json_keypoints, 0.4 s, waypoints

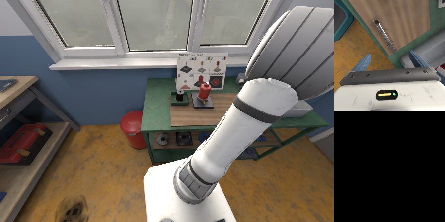R 316 -428 198, 15 -26 -95, 78 -57 28, 110. Camera -1 131 640, 63 -16 -76, -24 -97 0
{"arm": {"points": [297.9, -396.2, 312.1, 265.9, -390.8, 179.6, 366.5, -464.2, 215.8]}}

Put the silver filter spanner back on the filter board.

{"done": true}
